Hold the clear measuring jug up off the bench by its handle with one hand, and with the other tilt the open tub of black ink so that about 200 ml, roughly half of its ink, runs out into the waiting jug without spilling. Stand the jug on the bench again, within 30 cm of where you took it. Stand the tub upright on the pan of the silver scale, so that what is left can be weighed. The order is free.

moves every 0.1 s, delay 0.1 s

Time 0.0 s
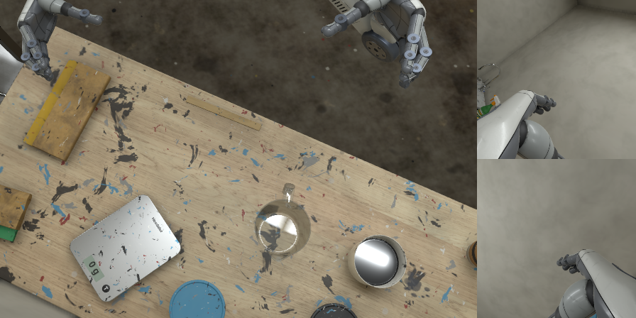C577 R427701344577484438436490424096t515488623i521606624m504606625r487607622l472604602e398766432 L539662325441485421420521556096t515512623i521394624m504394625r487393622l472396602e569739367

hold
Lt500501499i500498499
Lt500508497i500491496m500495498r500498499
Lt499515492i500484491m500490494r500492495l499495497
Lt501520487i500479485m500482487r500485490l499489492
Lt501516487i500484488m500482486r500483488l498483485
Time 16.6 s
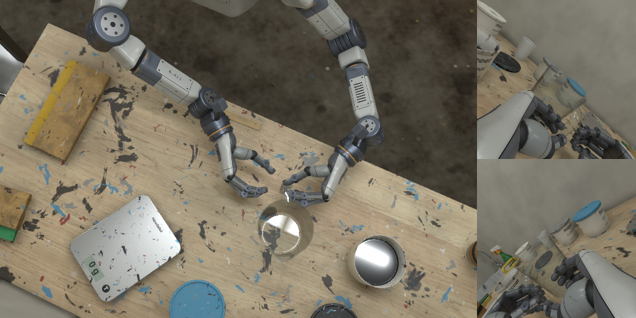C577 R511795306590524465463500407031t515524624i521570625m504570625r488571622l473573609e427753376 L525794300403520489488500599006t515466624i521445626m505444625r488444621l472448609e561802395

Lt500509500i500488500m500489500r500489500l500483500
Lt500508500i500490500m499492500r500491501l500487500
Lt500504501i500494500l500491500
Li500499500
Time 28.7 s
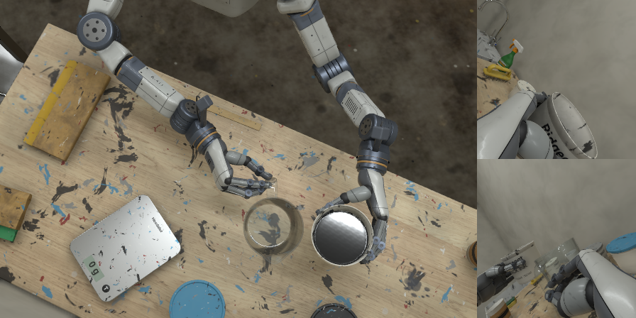C577 R510775301595518477482472406001t519538624i521556627m505552624r489544620l473549609e419765379 L547756272426511434434509575096t513509623i521389621m503391624r487391621l471396602e551798372

R499499501499500500500 L499497501500501498500t501462501i500532506r501511503l500501501
R499500501498500500500t494538478m500494497r500499499 L497494501499501496500
R500501501497500500500 L495491500498500493500
R500502501496500500500 L493488499497500490500
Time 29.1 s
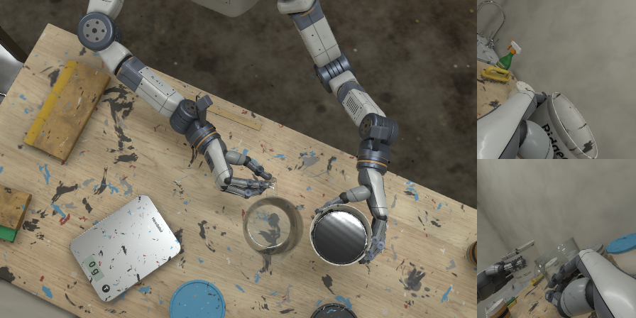C577 R510775301595518476482471406001t518538624i521556627m505552624r489545619l473549609e419766379 L546755272426514434436512575096t513510623i520390621m503391624r487392621l471396603e552798372

R500503501496500500500 L492486499497500488500
R500503501496500499500 L492485500497500488500
R500502501496500499500 L492486500497500488500t503453500i500530507m501520502r501508502l501499499
R500502501496500499500 L493487500497500489500t503449501i500533508
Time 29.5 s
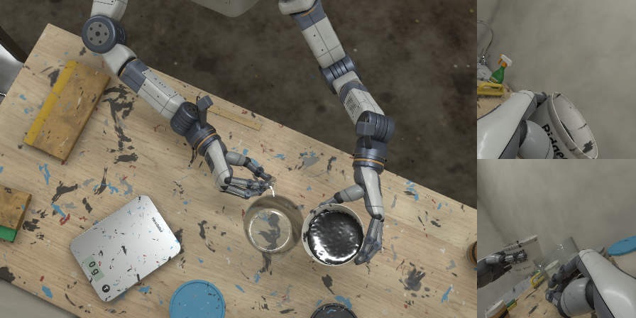C577 R510777301596516476482466408002t518538624i521556627m505553624r489545619l473549609e421771381 L543750271429524434439526575096t514510623i520390622m504392624r487392621l471397603e555794370

R500501501497500500500t494538478i497465481r500498499 L495490500497500492500
R500501501498500500500 L497493500498500495500
Lt504443502i498533506m501518500l500499500
hold
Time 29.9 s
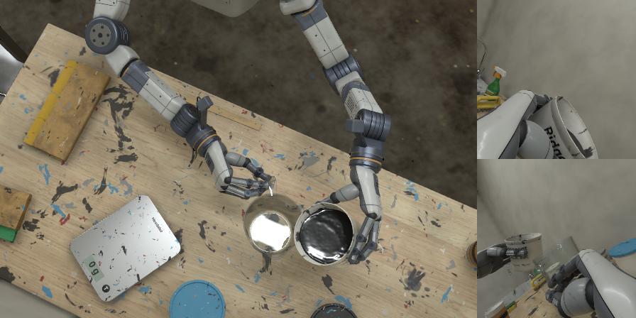C577 R510778301596515475482463409002t517538624i521556627m505553624r488545619l473549609e422774382 L541747271432529433442535574096t511516621i522392623m503396626r487396622l472395602e557792368

L500498501
Rr501497498 Li499531505l500502501
hold
hold
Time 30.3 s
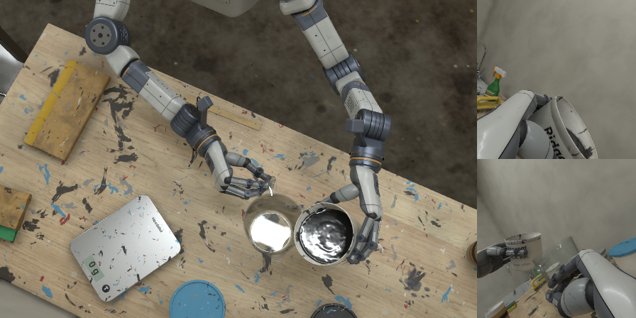C577 R510778301596515475482463409002t517538624i521556627m505553624r489545619l473549609e422774382 L541746271432529433442535574096t511516621i522394624m503396625r487396622l472396602e557792368

hold
L500499501
hold
hold
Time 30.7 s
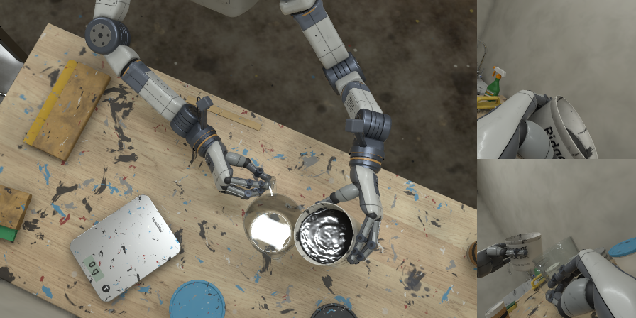C577 R510778301596515475482463409002t517538624i521556627m505553624r489545619l473549609e422774382 L541747271432529433442535574096t511516621i522394624m503396625r487396622l472396602e557792368

hold
hold
hold
hold
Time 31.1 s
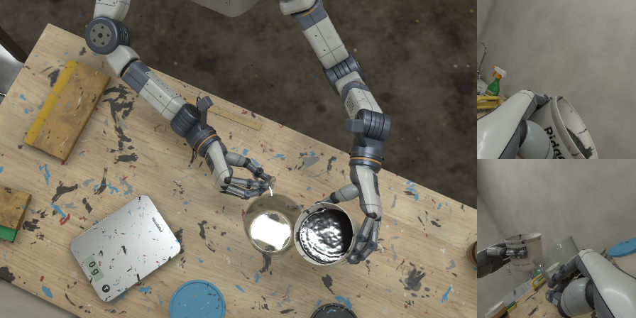C577 R510778301596515475482463409002t517538624i521556627m505553624r489545619l473549609e422774382 L541747271432529433442535574096t511516621i522394624m503396625r487396622l472396602e557792368

hold
hold
hold
hold
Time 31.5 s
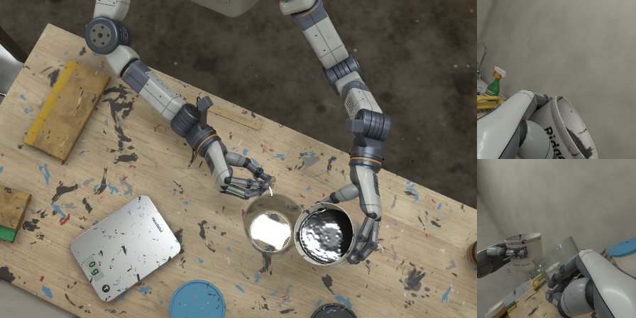C577 R510778301596515475482463409002t517538624i521556627m505553624r489545619l473549609e422774382 L541747271432529433442535574096t511516621i522394624m503396625r487396622l472396602e557792368

hold
hold
hold
hold
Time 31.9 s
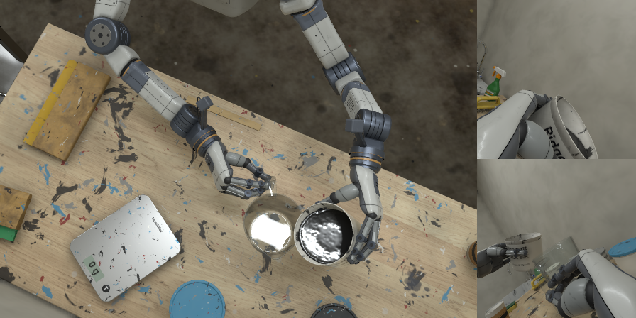C577 R510778301596515475482463409002t517538624i521556627m505553624r489545619l473549609e422774382 L541747271432529433442535574096t511516621i522394624m503396625r487396622l472396602e557792368

Ri496465480m500494497
hold
hold
hold
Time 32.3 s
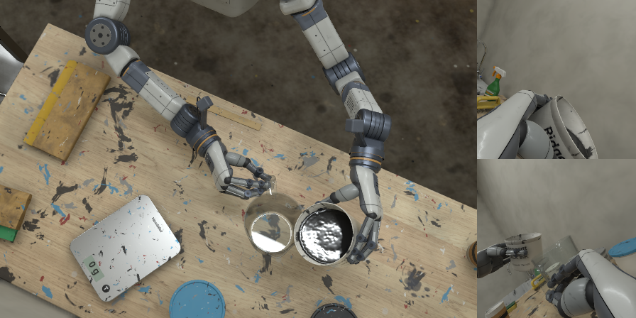C577 R510778301596515475482463409002t517538624i522556627m504553624r489546620l473549609e422774382 L541747271432529433442535574096t511516621i522394624m503396625r487396622l472396602e557792368

hold
hold
hold
hold
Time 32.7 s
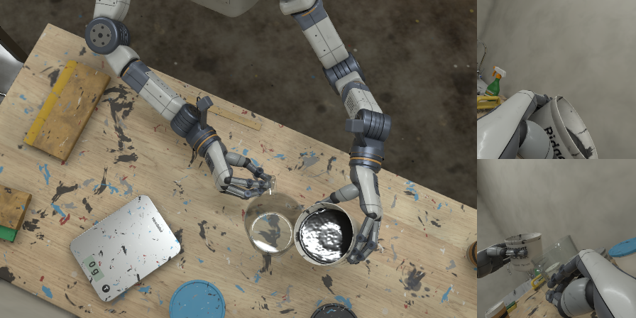C577 R510778301596515475482463409002t517538624i522556627m504553624r489546620l473549609e422774382 L541747271432529433442535574096t511516621i522394624m503396625r487396622l472396602e557792368

hold
hold
hold
hold
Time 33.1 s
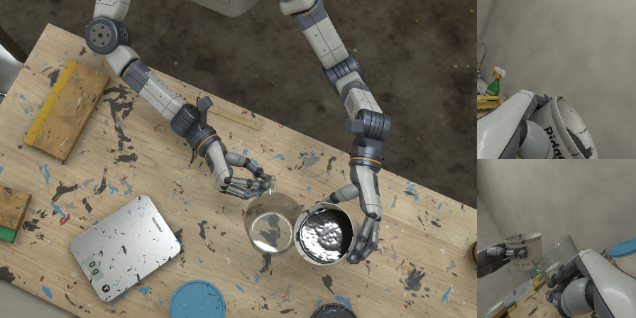C577 R510778301596515475482463409002t517538624i522556627m504553624r489546620l473549609e422774382 L541747271432529433442535574096t511516621i522394624m503396625r487396622l472396602e557792368

hold
hold
Rm500495498r501495497
hold
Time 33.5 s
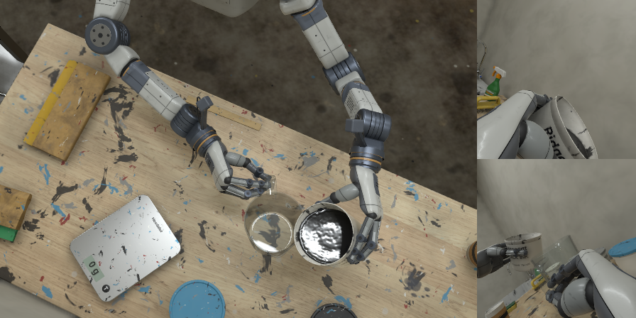C577 R510778301596515475482463409002t517538624i522556627m504553624r489546620l473549609e422774382 L541747271432529433442535574096t511516621i522394624m503396625r487396622l472396602e557792368

hold
hold
hold
hold
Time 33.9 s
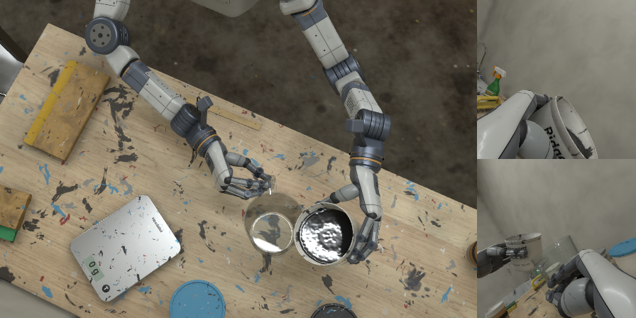C577 R510778301596515475482463409002t517538624i522556627m504553625r489546620l473549609e422774382 L541747271432529433442535574096t511516621i522394624m503396625r487396622l472396602e557792368

hold
hold
hold
hold
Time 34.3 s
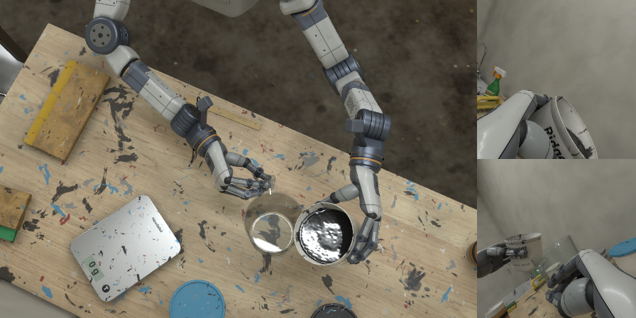C577 R510778301596515475482463409002t517538624i522556627m504553625r489546620l473549609e422774382 L541747271432529433442535574096t511516621i522394624m503396625r487396622l472396602e557792368

hold
hold
hold
hold
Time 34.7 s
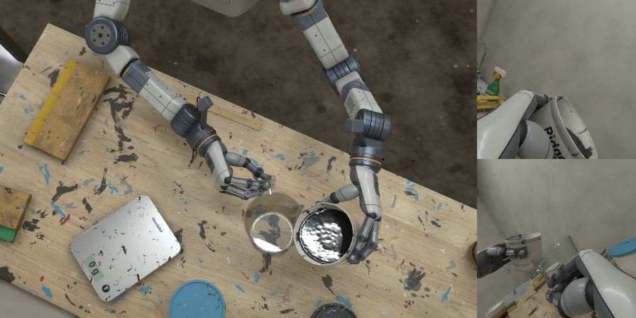C577 R510778301596515475482463409002t517538624i522556627m504553625r489546620l473549609e422774382 L541747271432529433442535574096t511516621i522394624m503396625r487396622l472396602e557792368

hold
hold
hold
hold
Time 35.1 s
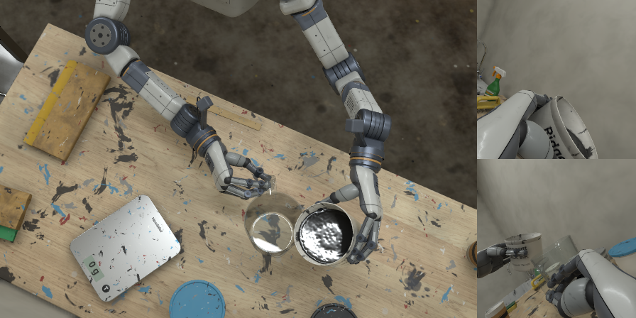C577 R510778301596515475482463409002t517538624i522556627m504553625r489546620l473549609e422774382 L541747271432529433442535574096t511516621i522394624m503396625r487396622l472396602e557792368

hold
hold
hold
hold
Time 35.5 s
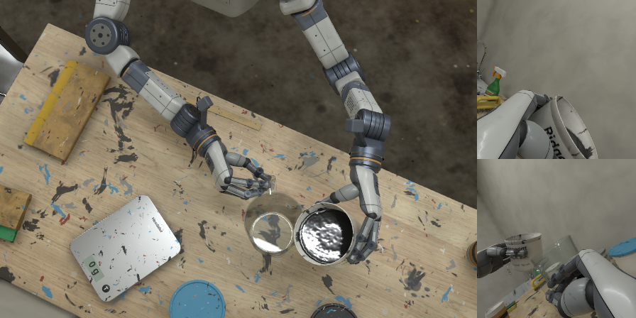C577 R510778301596515475482463409002t517538624i522556627m504553625r489546620l473549609e422774382 L541747271432529433442535574096t511516621i522394624m503396625r487396622l472396602e557792368

hold
hold
L499495502499500499500
L497491504499500497500
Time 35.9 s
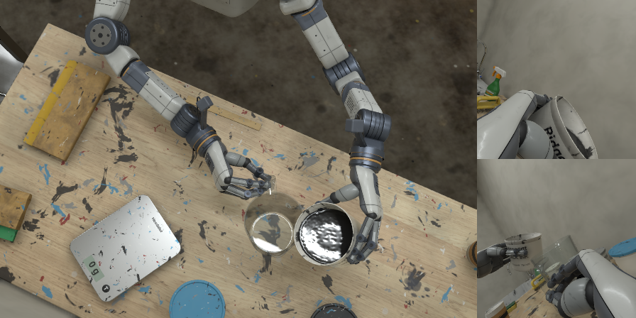C577 R510778301596515475482463409002t517538624i522556627m504553625r489546620l473549609e422774382 L541747271432529433442535574096t511516621i522394624m503396625r487396622l472396602e557792368

L492487506498499494500
L488486506497499490500
L487487505497500488500
L487487505497501488500
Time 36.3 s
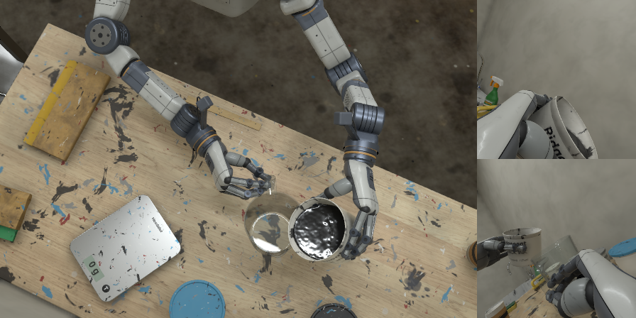C577 R510778301596515475482463409002t517538624i522556627m504553625r489546620l473549609e422774382 L537742273436535431446543572096t511516621i522394624m503396625r487396622l472396602e558790367

L490492504497501489500
L493496503497500491500
L496499502498500492500
L497499501498500492500
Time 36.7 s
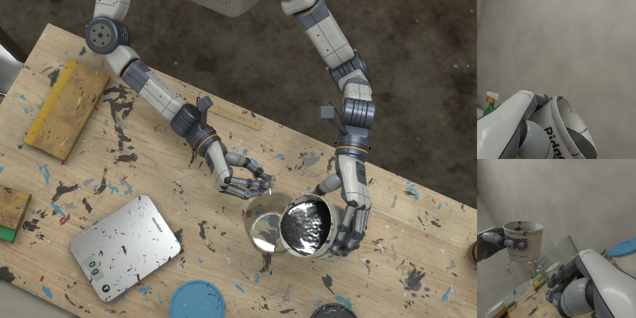C577 R510778301596515475482463409002t517538624i522556627m504553625r489546620l473549609e422774382 L533740274442541430453554570096t511516621i522394624m503396625r487396622l472396602e560787367

L497499501498500492500
L497499502497500492500
L498498502497500493500
L498497502498500493500
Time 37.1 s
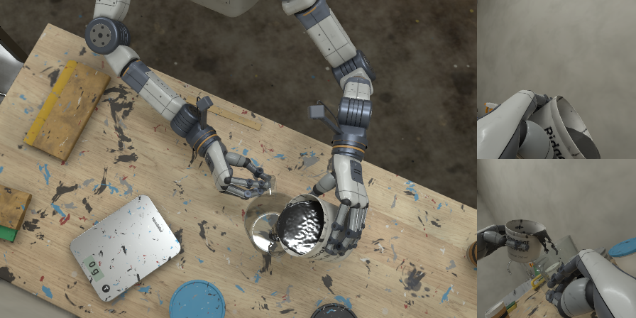C577 R510778301596515475482463409002t517538624i522556627m504553625r489546620l473549609e422774382 L532741274447546429460561569096t511516621i522394624m503396625r487396622l472396602e561786367

L498497502499500493500
L498497501499500493500
L498497501498500493500
L498496502498500494500
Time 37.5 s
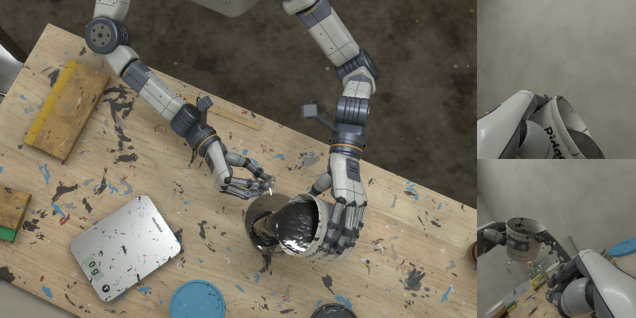C577 R510778301596515475482463409002t517538624i522556627m504553625r489546619l473549609e422774382 L531740274452550428467566567096t512516621i522394624m503396625r487396622l472396602e563785367

L498497502498500494500
L498497501498500493500
L498497501498500493500
L498497502498500493500
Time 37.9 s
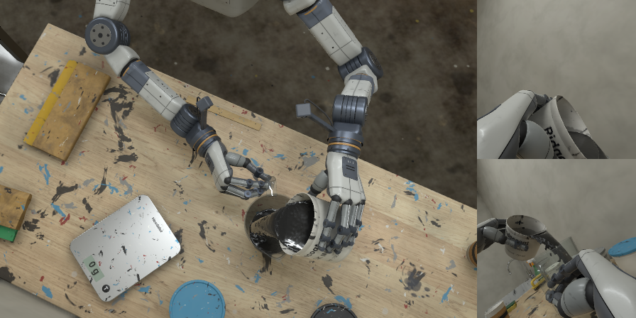C577 R510778301596515475482463409002t517538624i522556627m504553624r489545619l473549609e422774382 L531739274458552426474571565096t512516621i522394624m503396625r487396622l472396602e564783367

L498497502498501494500
L498498501499500494500
L499499501500500498500
L500500501500500503500
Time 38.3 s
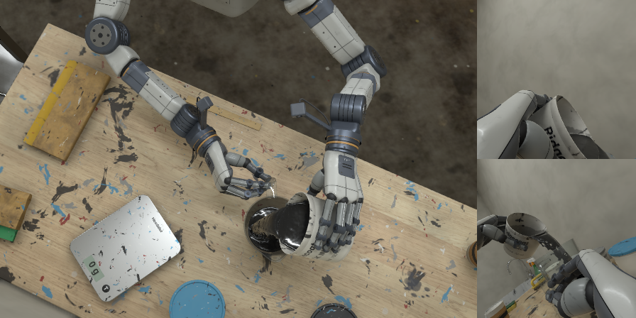C577 R510778301596516475482464409002t518538624i521557627m504552624r489544618l473549609e422774382 L530739275462555425480574564096t512516621i522394624m503396625r487396622l472396602e566781367

R500498502498500500500 L502502500502500509500
Ri496465481r500499499 L503503500504500513500
L504504500504500515500
R500498501 L504503500504500516500
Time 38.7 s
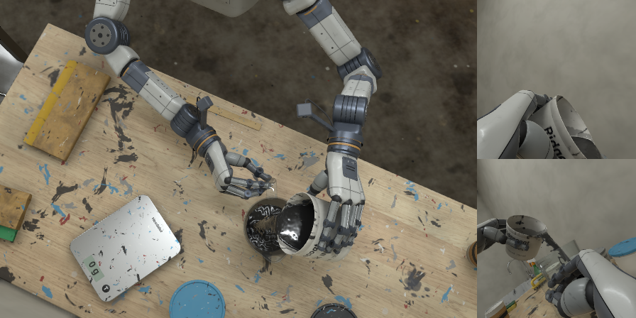C577 R510778301596516475482463409002t518538624i521557627m504552624r489544618l473549609e422774382 L531740275454551427470568567096t512516621i522394624m503396625r487396622l472396602e564784367

Ri496463479 L503502500504500517500
L503499500504500516500
L502496500504500515500
Ri497464480r499500500 L502494500503500513500
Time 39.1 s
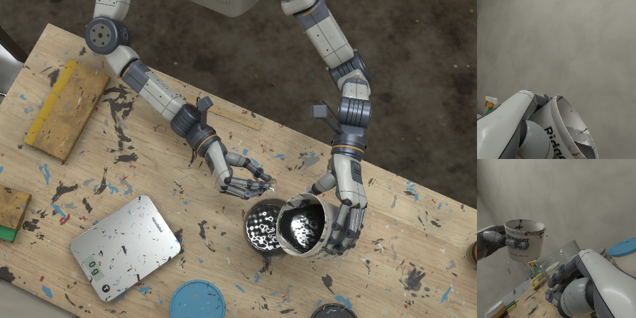C577 R510778301596516475482463409002t518538624i521557627m504552624r489543617l473549609e422774382 L532740274442542430454554570096t512516621i522394624m503396625r487396622l472396602e560788367

L501495500503500510500
Rt494537479i497463479m501496498r499503502 L501496501502500508500
L501497501501499507500
L501497501501499506500
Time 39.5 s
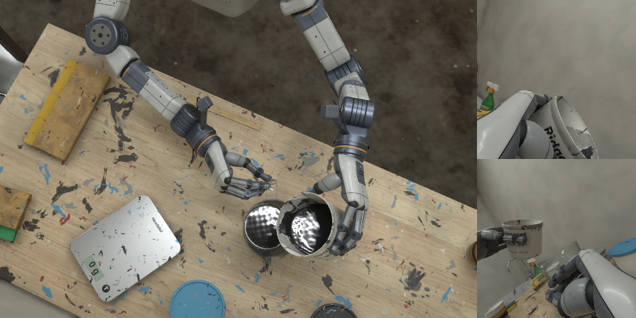C577 R510778301596516475482463409002t518538624i520557627m504552624r488545619l473549609e422774382 L532739274436535432447544572096t512516621i522394624m503396625r487396622l472396602e557788365

Rm500497499r500499500 L501498500502500506500
L501498500502500506500
L503499500502500507500
Ri497464480 L506500499502500509500
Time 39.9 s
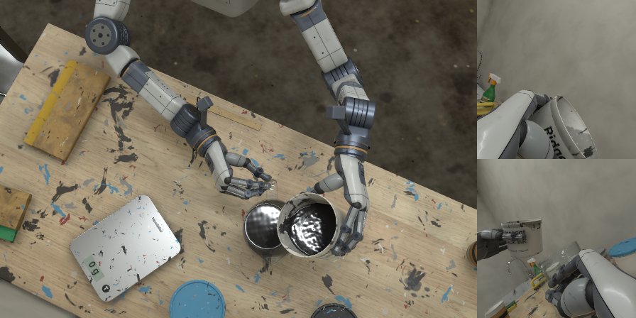C577 R510778301596516475482463409002t518538624i520557627m504552624r488545619l473549609e422774382 L533738274433531432443537573096t512516621i522394624m503396625r487396622l472396602e555789364

L509501498502500512500
L512503498503500513500
L515506497503500513500
L518509496503500513500
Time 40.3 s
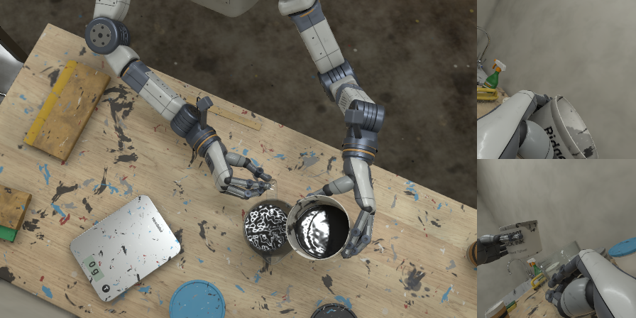C577 R510778301596516475482463409002t518538624i521557627m504552624r488545619l473549609e422774382 L537739273428521433437523574096t512516621i522394624m503396625r487396622l472396602e553790364

L520512495503500512500
Ri497463479m501496498r500499500 L522514495503500510500
Ri497464480 L517512497502500507500
L511507498501499505500
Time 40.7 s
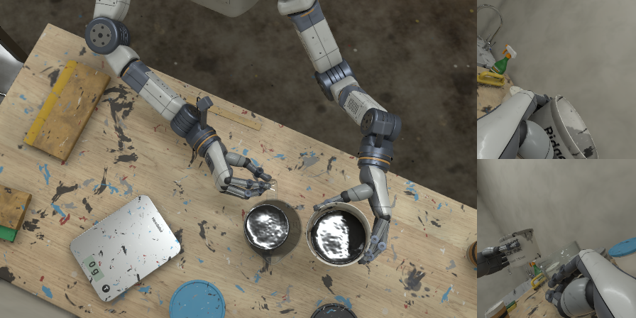C577 R510778301596516475482463409002t518538624i521557627m504552624r488544619l473549609e422774382 L546744271426511434435509575096t512516621i522394624m503396625r487396622l472396602e552792365

Rm500497499 L505502499
L501499500500500500500
L500499501
hold
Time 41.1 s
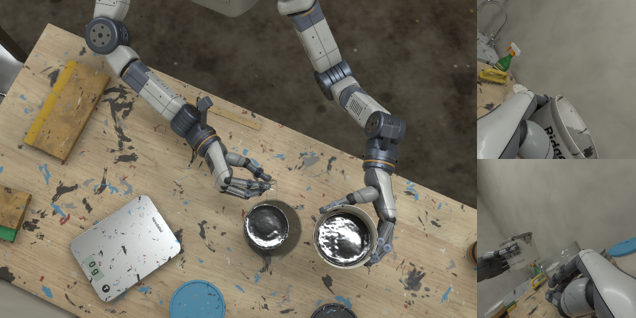C577 R510778301596516475482463409002t518538624i520557627m504552624r488544619l473549609e422774382 L548745270425509434434506575096t512516621i522394624m503396625r487396622l472396602e552793366

hold
hold
hold
hold
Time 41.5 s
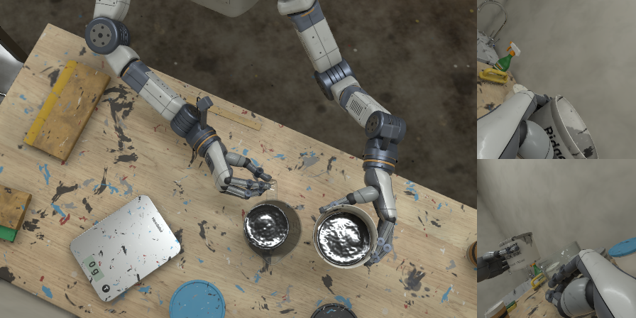C577 R510778301596516475482463409002t518538624i520557627m504552624r488544619l473549609e422774382 L548746270426510434434507575096t512516621i522394624m503396625r487396622l472396602e552793366

hold
hold
hold
hold
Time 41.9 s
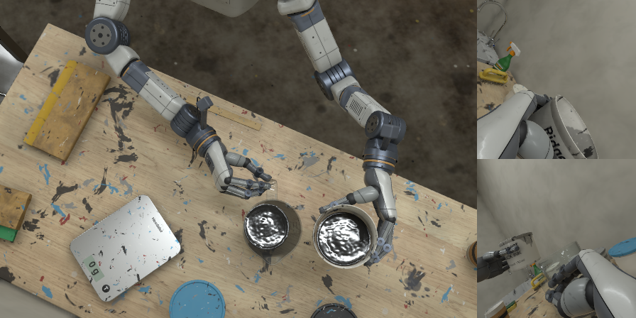C577 R510778301596516475482463409002t518538624i520557627m504552624r488544619l473549609e422774382 L548746270426510434434507575096t512516621i522394624m503396625r487396622l472396602e552793366

hold
hold
hold
hold
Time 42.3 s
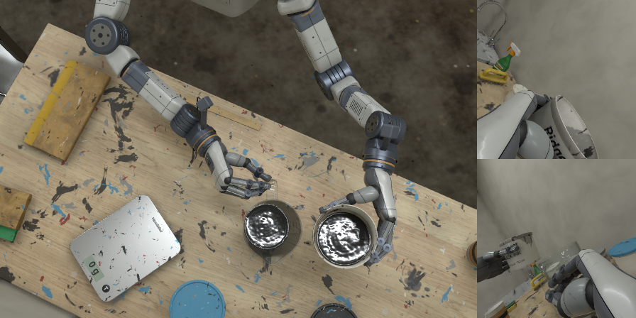C577 R510778301596516475482463409002t518538624i520557627m504552624r488544619l473549609e422774382 L548746270426510434434507575096t512516621i522394624m503396625r487396622l472396602e552793366

hold
hold
hold
hold
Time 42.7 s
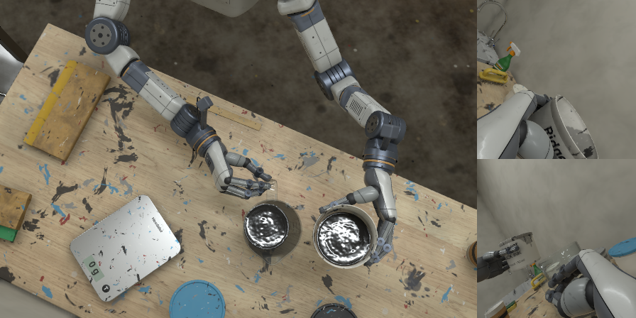C577 R510778301596516475482463409002t518538624i520557627m504552624r488544619l473549609e422774382 L548746270426510434434507575096t512516621i522394624m503396625r487396622l472396602e552793366

hold
hold
hold
hold
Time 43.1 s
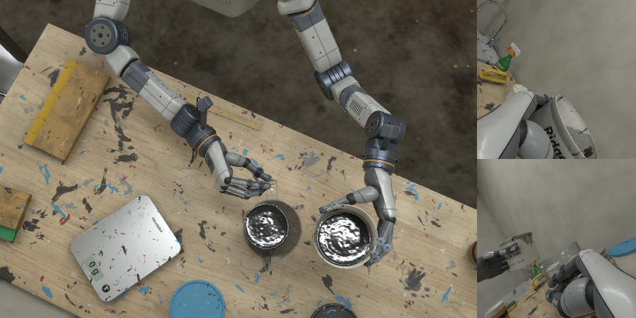C577 R510778301596516475482463409002t518538624i520557627m504552624r488544619l473549609e422774382 L548746270426510434434507575096t512516621i522394624m503396625r487396622l472396602e552793366

hold
hold
hold
Rt494538478i497464480r500499500
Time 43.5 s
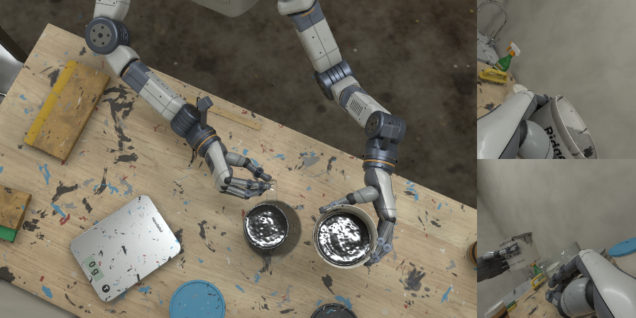C577 R510778301596516475482463409002t518538624i520557627m504552624r488544619l473549609e422774382 L548746270426510434434507575096t512516621i522394624m503396625r487396622l472396602e552793366

hold
hold
Ri497465481
hold
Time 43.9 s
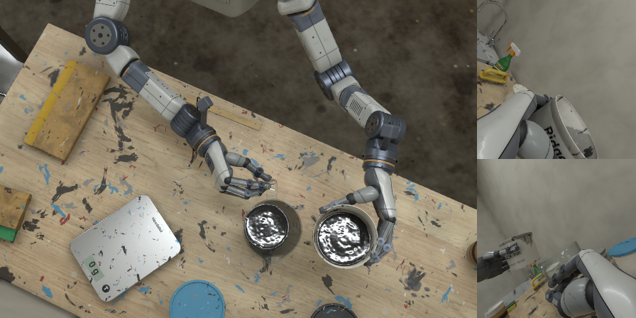C577 R510778301596516475482463409002t518538624i521557627m504552624r488543619l473549609e422774382 L548746270426510434434507575096t512516621i522394624m503396625r487396622l472396602e552793366

Rr500501501
Lt505443503i498531505r500505501l500499499
hold
hold
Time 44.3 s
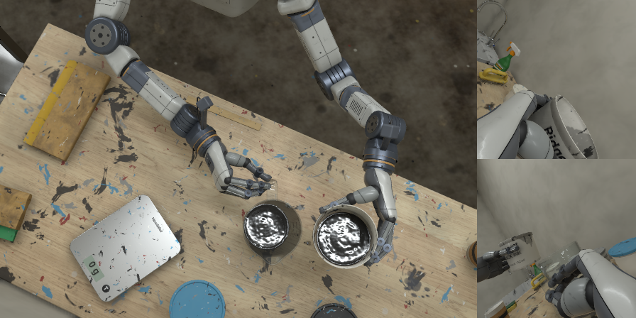C577 R510778301596516475482463409002t518538624i521557627m504552624r488544620l473549609e422774382 L548746270426510434434507575096t512516621i522394624m503396625r487396622l472396602e552793366

Ri497464480
hold
hold
hold
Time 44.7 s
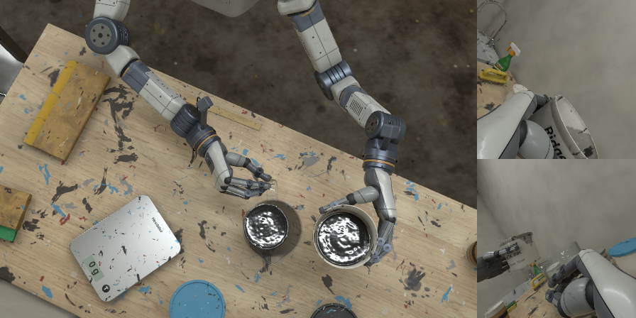C577 R510778301596516475482463409002t518538624i521557627m504552624r488544620l473549609e422774382 L548746270426510434434507575096t513516621i521394624m503396625r487396622l472395601e552793366

hold
hold
R502501504498499499500 L504501500500500502500
R505505507497499498500 L508503499500500504500
